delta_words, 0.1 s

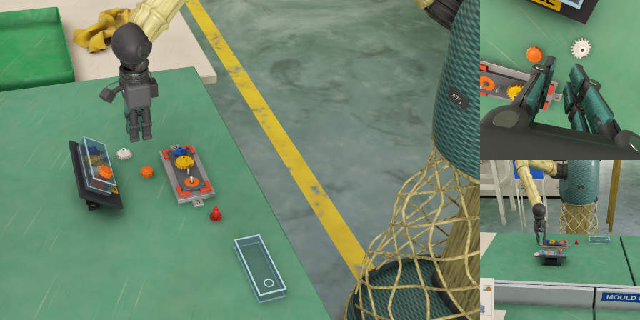R -204 864 1168, 0 100 1, -36 -1 93, 23. Base. Camera 961, 3 63 78, 100 -4 0

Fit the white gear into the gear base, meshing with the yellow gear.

R left 43 down 14 away 13 cw 2 tipleft 1 B500500500
